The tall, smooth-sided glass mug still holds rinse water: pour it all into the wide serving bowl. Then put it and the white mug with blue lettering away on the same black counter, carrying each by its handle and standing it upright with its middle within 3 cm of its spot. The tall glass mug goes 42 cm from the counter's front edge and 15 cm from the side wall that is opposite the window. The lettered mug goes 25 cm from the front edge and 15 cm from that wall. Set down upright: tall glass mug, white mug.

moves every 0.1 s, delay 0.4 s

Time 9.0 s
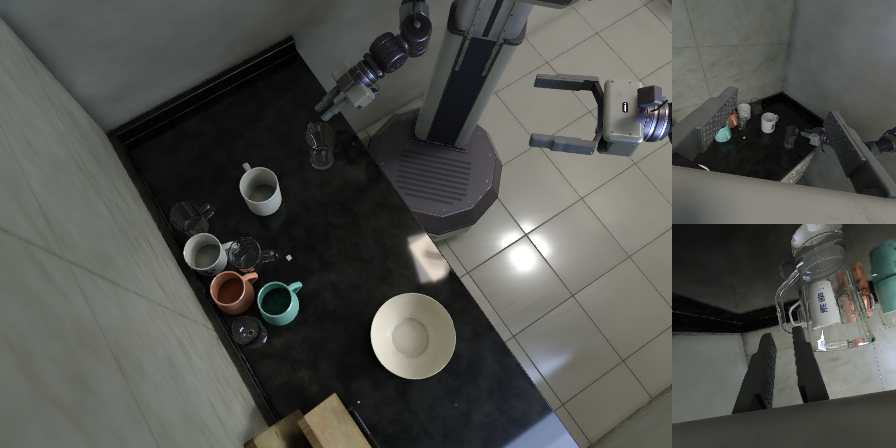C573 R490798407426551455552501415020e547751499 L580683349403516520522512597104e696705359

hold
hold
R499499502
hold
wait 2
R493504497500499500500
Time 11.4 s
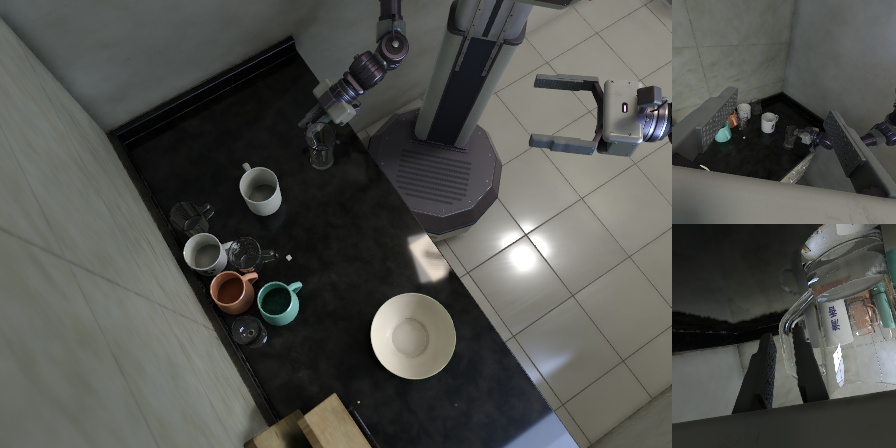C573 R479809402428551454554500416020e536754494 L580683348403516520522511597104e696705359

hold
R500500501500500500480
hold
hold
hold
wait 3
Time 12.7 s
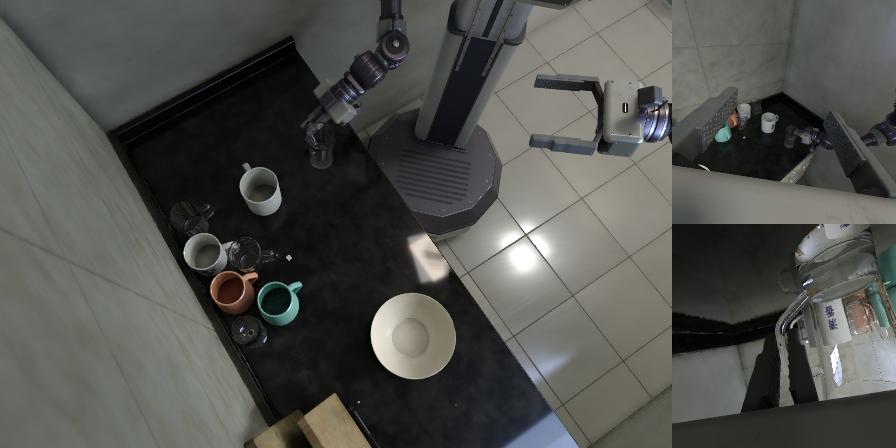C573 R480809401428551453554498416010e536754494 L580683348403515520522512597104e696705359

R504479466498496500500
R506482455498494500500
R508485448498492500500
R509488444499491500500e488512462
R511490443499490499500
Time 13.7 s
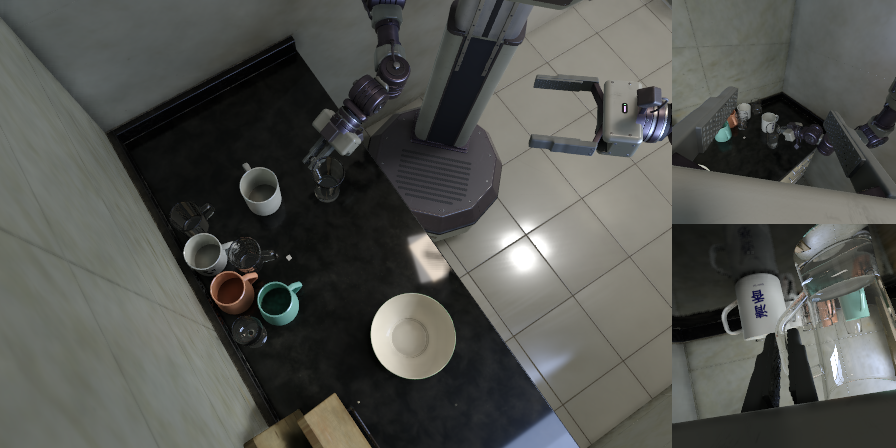C573 R484797368437552442567501426010e532761474 L580683348403516520522511597104e696705359

R515489444501485500500
R515488444501484501500
R515488444501483501500
R515488445502482501500
R515487444502482502500
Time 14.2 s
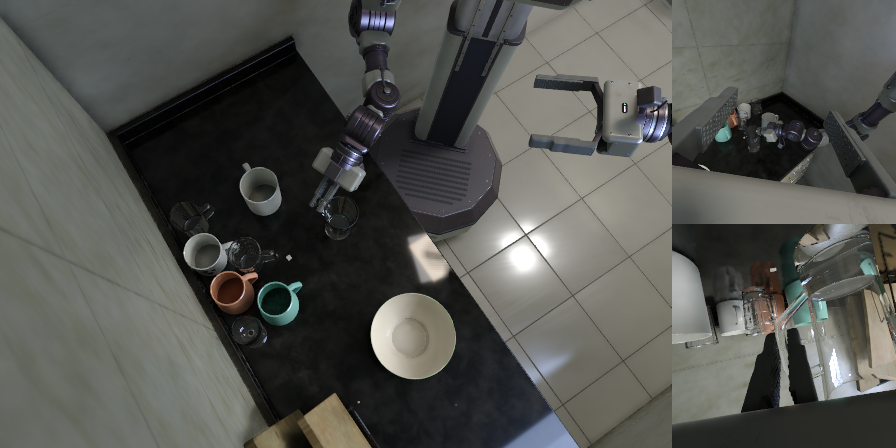C573 R490793339451552430583502444010e524763456 L580683348403516520522511597104e696705359

R515487445503482503500
R516487447503482504500
R516487448504482505500
R516487450504482507500
R514487454504483509500
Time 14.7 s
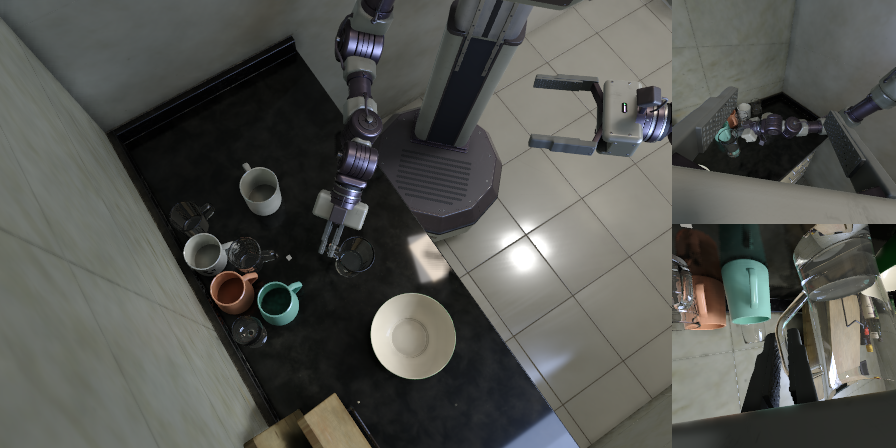C573 R497788310471554421595508471010e517759436 L580683348403516520522511597104e696705359

R513487458505484511500
R513486463505486512500
R512487470505489514500
R510488477504491515500
R507489485504494514500
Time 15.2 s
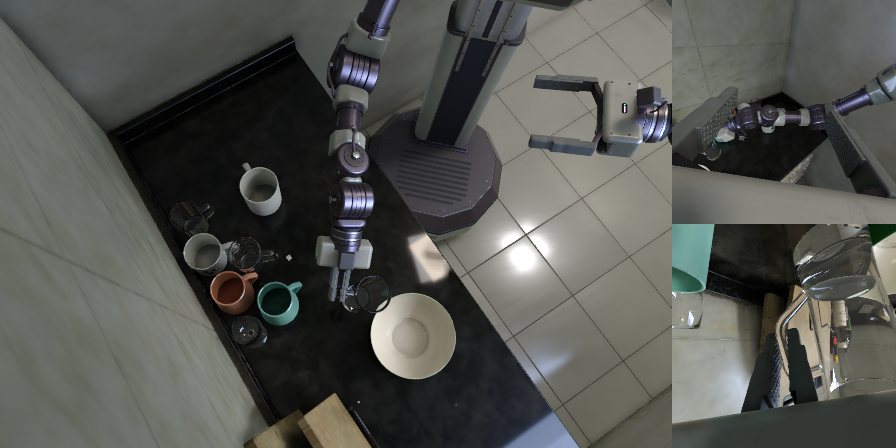C573 R503783285487557419597522501010e512749411 L580683348403516520522511597104e696705359

R505490492503497512500
R504492497503498510500
R503493499502499507500
R502494501501500504500
hold
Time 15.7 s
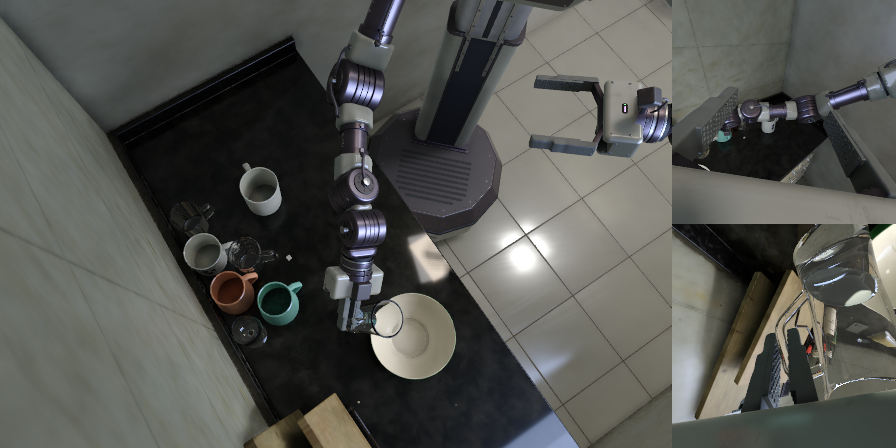C573 R508778271486561422589543518010e513738394 L580683348403516520522511597104e696705359

hold
hold
hold
R500498502500500500500
R500499501
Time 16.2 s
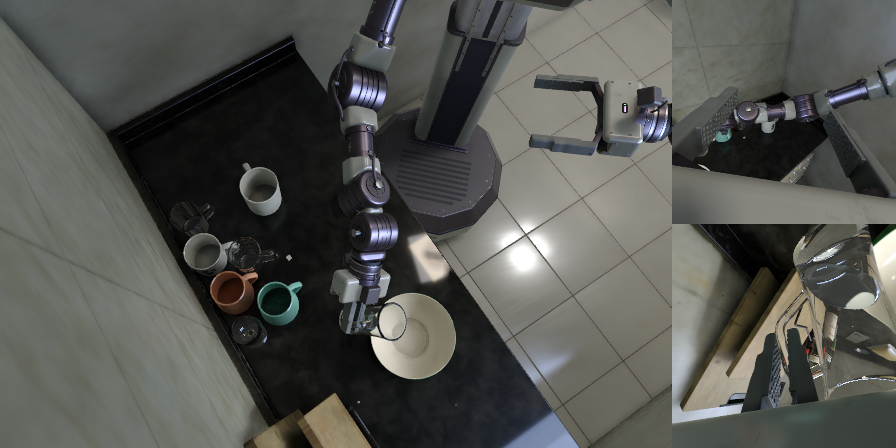C573 R509776270480561424583553521010e514735392 L580683348403516520522511597104e696705359

R501501500501498503500
R503504498502497507500
R505507496503495512500
R507508493503494515500
R509507492503493517500
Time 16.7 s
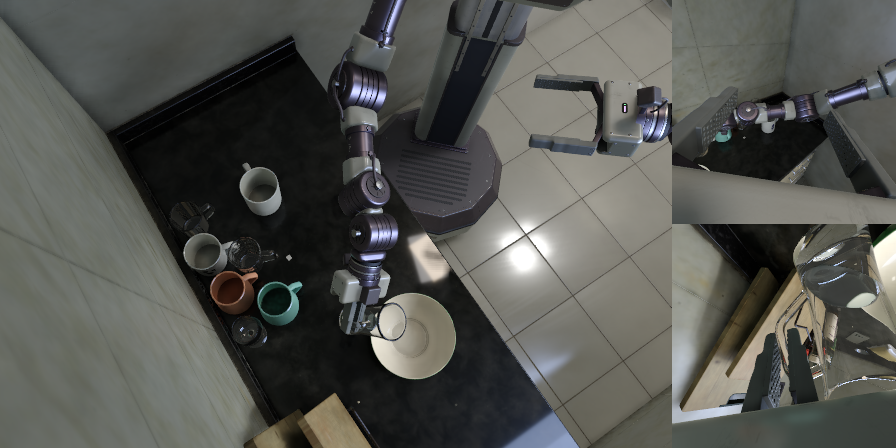C573 R509777270480561424582553521010e514735391 L580683348403516520522511597104e696705359

R511505492503493517500
R511502493502493517500
R511499494502493517500
R510497496501494516500
R510496496500494514500
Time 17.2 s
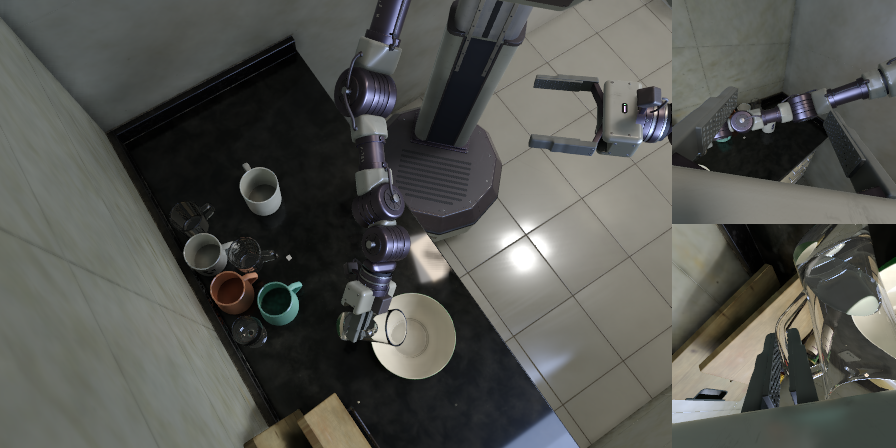C573 R512781266473560424565569531010e518732386 L580683348403516520522511597104e696705359

R509495497500495512500
R509494498500496511500
R508494499500496511500
R509494499500496511500
R509492499499496511500
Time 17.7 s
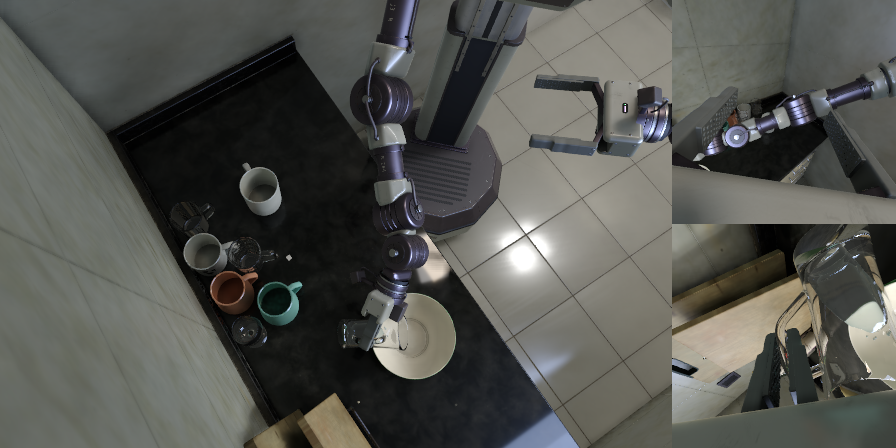C573 R517782262466552422540583539010e526728381 L580683348403515520522511597104e696705359

R510492500499496510500
R509491500499496511500
R509490500499496511500
R510490501499495511500
R510489501499496511500
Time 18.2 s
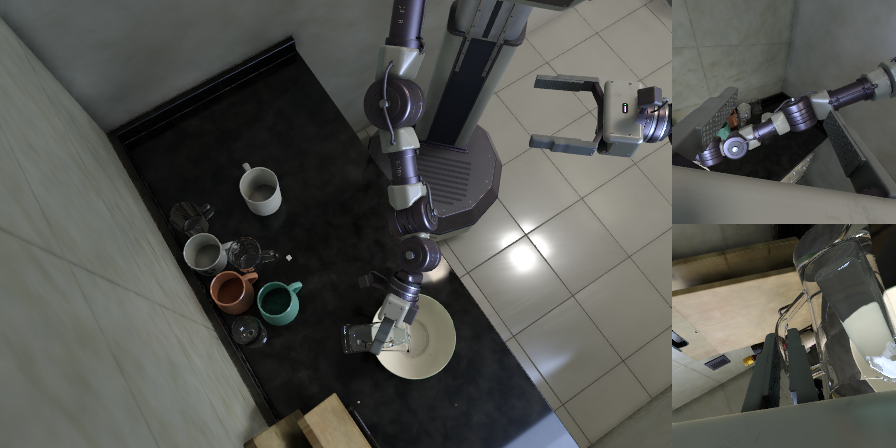C573 R522780259462545419520589540010e532726378 L580683348403515520522511597104e696705359

R511488501498496511500
R512487501498495511500
R512486502498495513500
R513484502497495514500
R514482503497494515500
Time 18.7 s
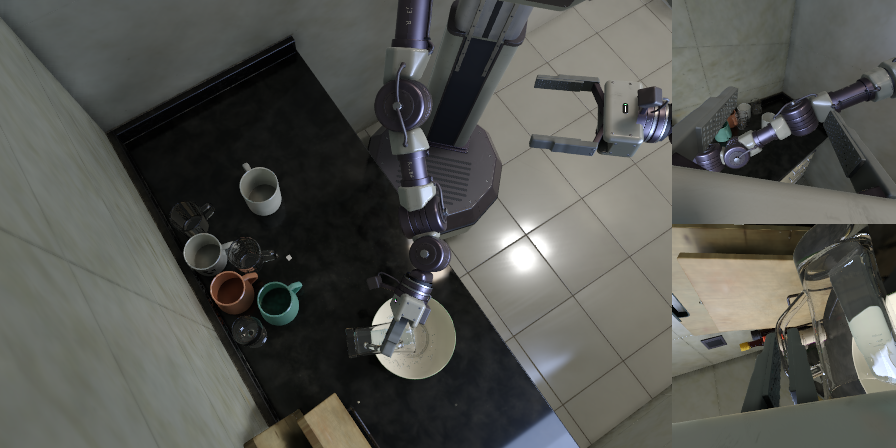C573 R527776258460536416500592540010e536726377 L580683348403516520522511597104e696705359

R515481504497494514500
R512483504497495512500
R509487504497497509500
R504492503498498505500
hold
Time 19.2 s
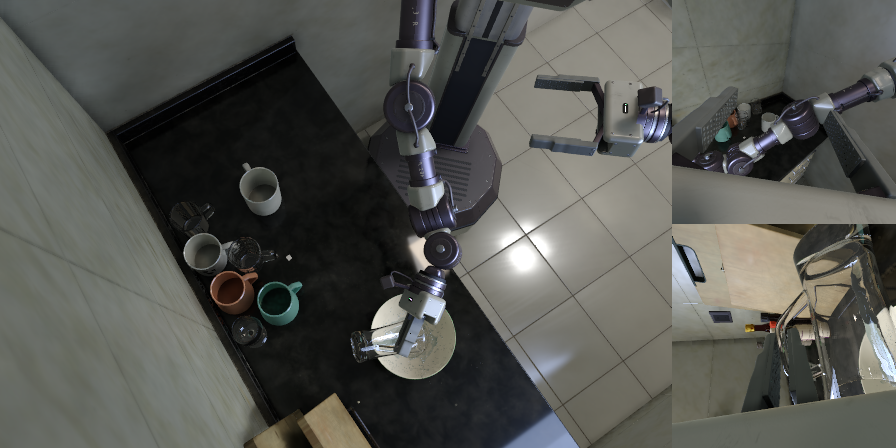C573 R534770257461524411475590535010e539726377 L580683348403515520522511597104e696705359

hold
hold
R499498504500500501500
hold
hold
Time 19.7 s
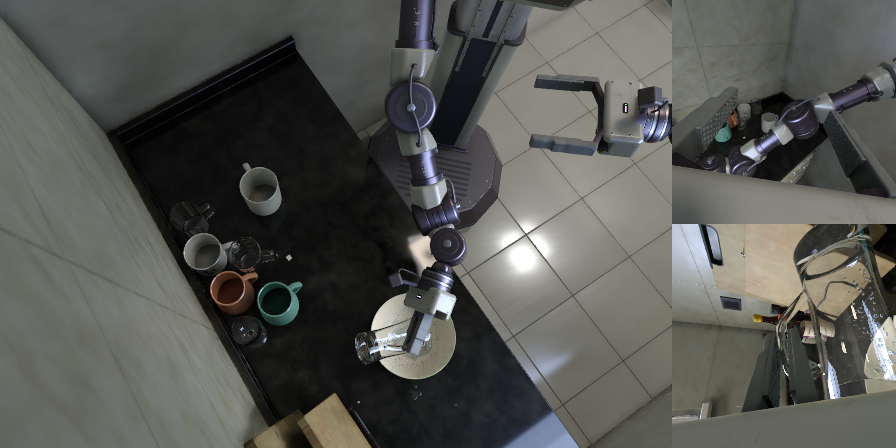C573 R538766258463517409465588531010e538726377 L580683348403515520522511597104e696705359

hold
hold
hold
hold
hold
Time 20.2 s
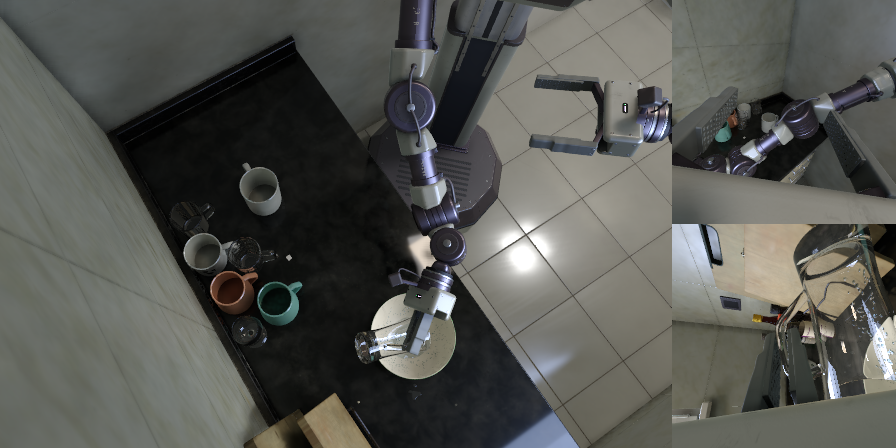C573 R538766258463517409464588531010e538726377 L580683348403515520522511597104e696705359

hold
hold
hold
hold
hold
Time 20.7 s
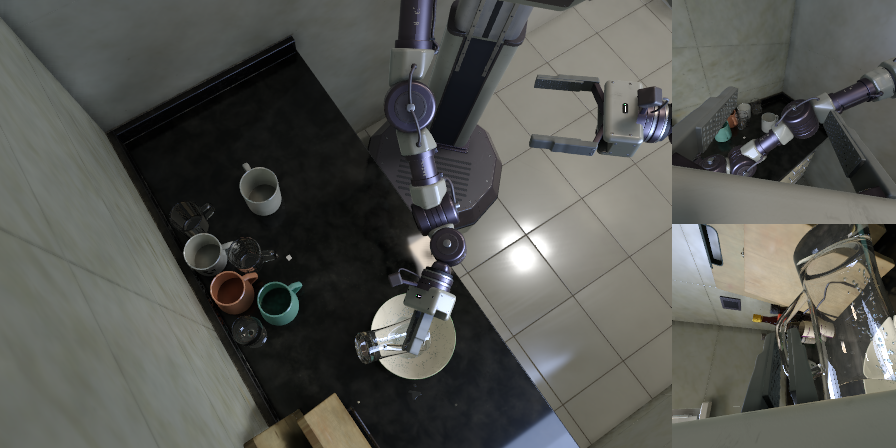C573 R538766258463517409464588531010e538726377 L580683348403515520522511597104e696705359

hold
hold
hold
hold
hold
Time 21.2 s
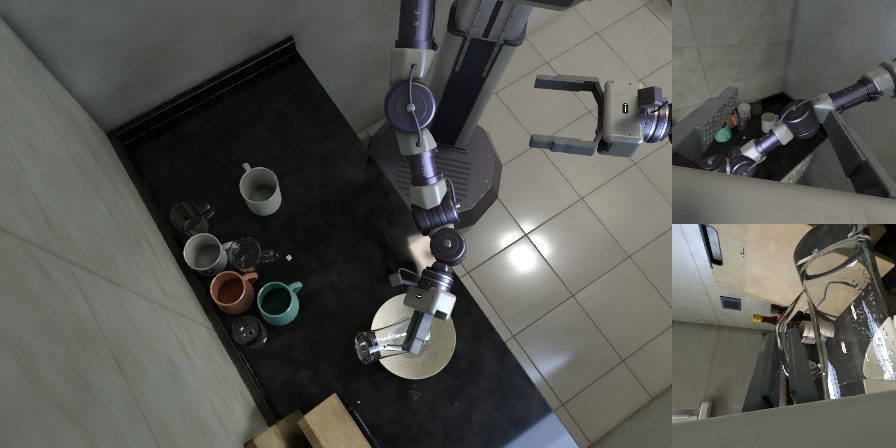C573 R538766258463517409464588531010e538726377 L580683348403515520522511597104e696705359

hold
hold
hold
hold
hold
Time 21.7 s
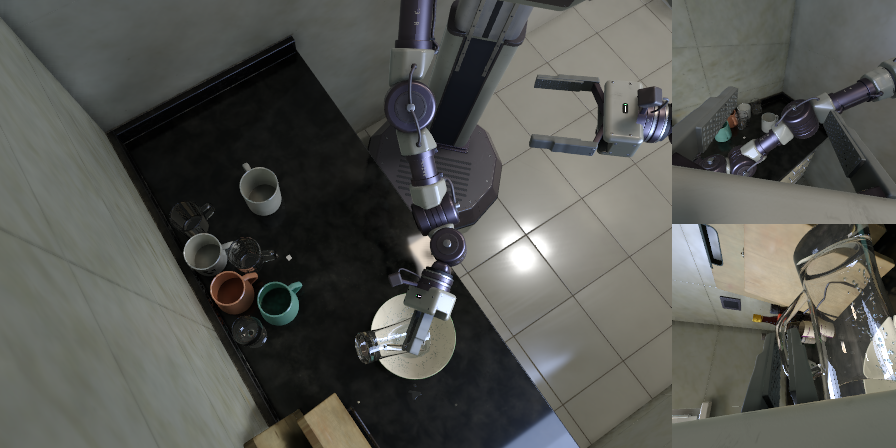C573 R538766258463517409464588531010e538726377 L580683348403515520522511597104e696705359

hold
hold
hold
hold
hold
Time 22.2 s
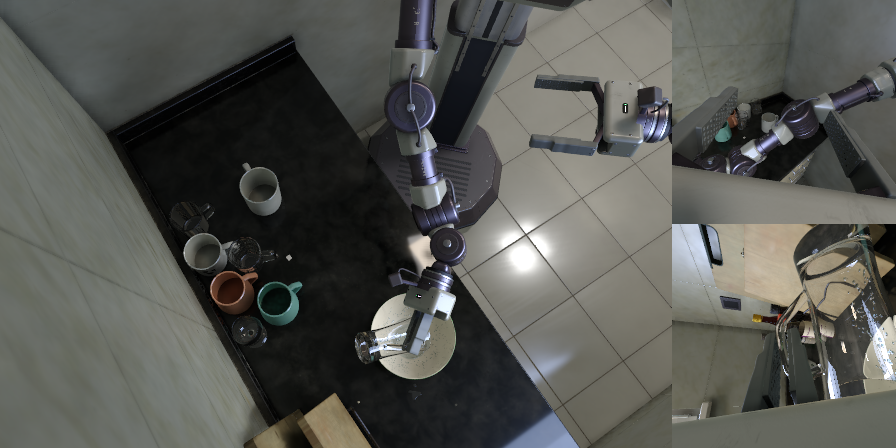C573 R538766258463517409464588531010e538726377 L580683348403515520522511597104e696705359

hold
hold
hold
hold
hold
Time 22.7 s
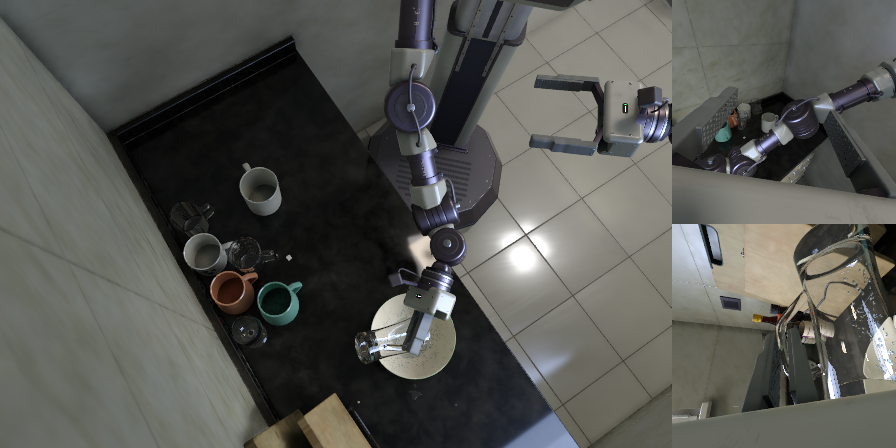C573 R538766258463517409464588531010e538726377 L580683348403515520522511597104e696705359

hold
hold
hold
hold
hold
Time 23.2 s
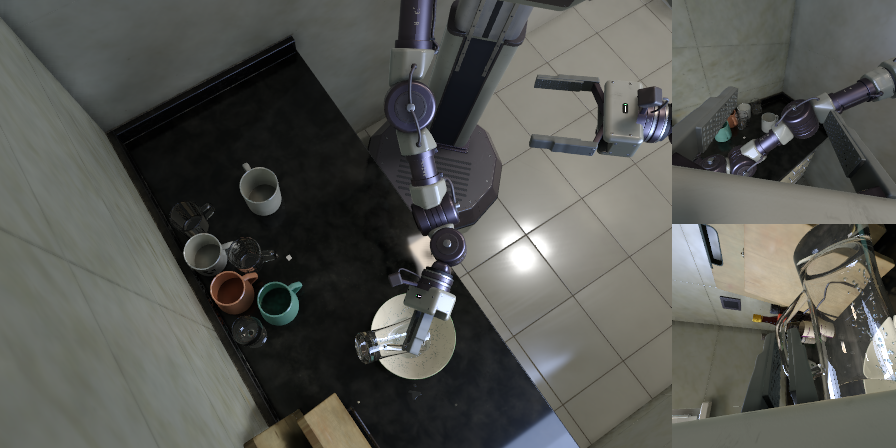C573 R538766258463517409464588531010e538726377 L580683348403515520522511597104e696705359

hold
hold
hold
hold
hold
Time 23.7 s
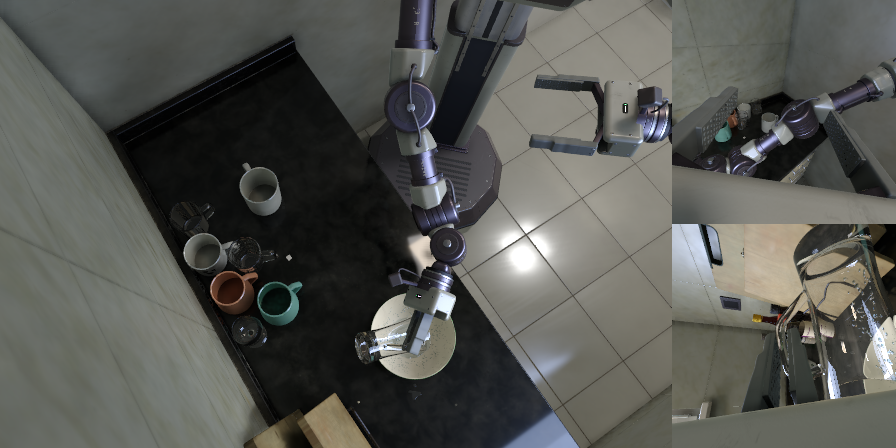C573 R538766258463517409464588531010e538726377 L580683348403515520522511597104e696705359

hold
hold
hold
hold
hold
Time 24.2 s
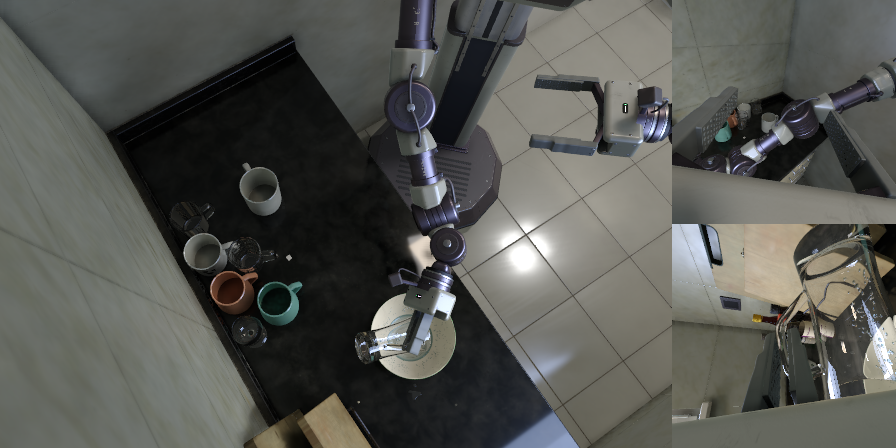C573 R538766258463517409464588531010e538726377 L580683348403515520522511597104e696705359

hold
hold
hold
hold
hold
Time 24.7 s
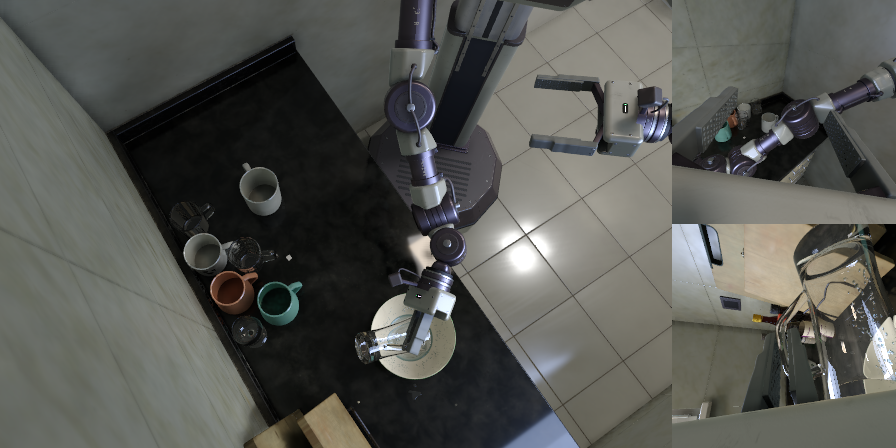C573 R538766258463517409464588531010e538726377 L580683348403515520522511597104e696705359

hold
hold
hold
hold
hold
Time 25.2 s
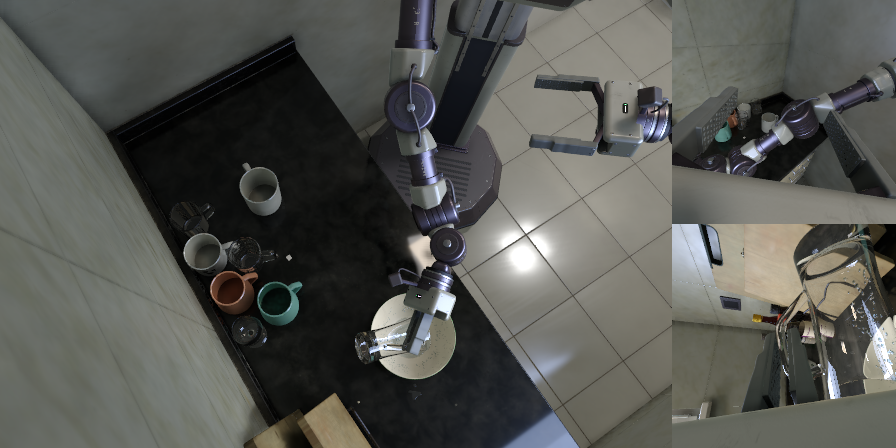C573 R538766258463517409464588531010e538726377 L580683348403515520522511597104e696705359

R495497501501500497500
R490497500502501492500
R483496500504502487500
R479496501505502484500
R475495503504503482500
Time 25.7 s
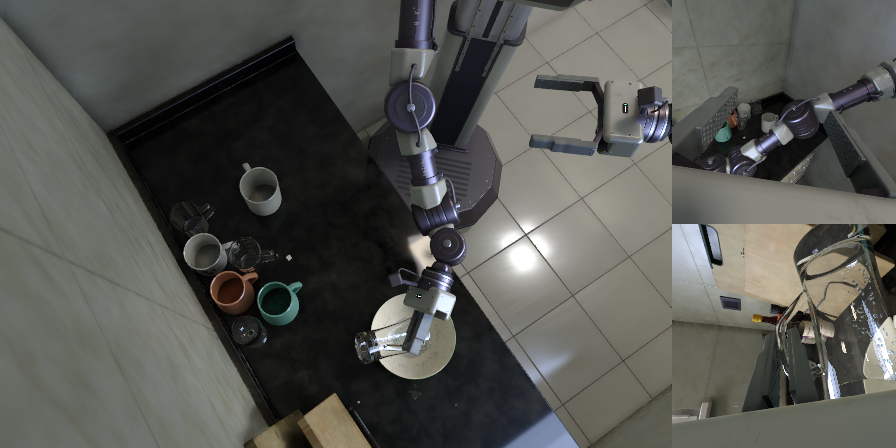C573 R538766258463517409465588531010e538726377 L580683348403515520522511597104e696705359

R474496505504504481500
R473497507504505481500
R471497509504506481500
R470497512504507482500e477499508
R468496515503508482500e477500510
